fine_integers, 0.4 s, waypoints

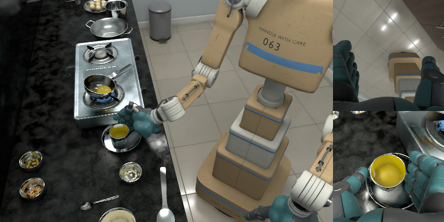R 593 -436 68, 37 -70 -61, -88 -47 0, 92, tips 0 -61 180, 43 57 184, 14 57 184, -14 57 184, -43 57 184. L 652 242 110, 0 0 -100, 0 -100 0, 156, tips 0 97 180, 43 -93 183, 14 -93 183, -14 -93 183, -43 -93 183. Camera 1120 141 1008, -57 -38 -73, -56 83 0
59317,-43605,6809,21176,-12785,10458,9222,0,-6085,18026,4273,5716,18369,1425,5716,18369,-1424,5716,18369,-4273,5716,18369,65244,24172,10966,-31398,7,37,15640,0,9662,18023,4273,-9339,18343,1424,-9339,18343,-1424,-9339,18343,-4273,-9339,18343

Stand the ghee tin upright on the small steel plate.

59215,-43413,8939,21175,-12779,10467,9372,0,-6157,18020,4273,5802,18366,1424,5801,18370,-1424,5802,18366,-4273,5802,18366,65235,24193,10963,-31403,4,19,15640,0,9662,18022,4273,-9340,18342,1424,-9340,18342,-1425,-9340,18342,-4273,-9340,18342
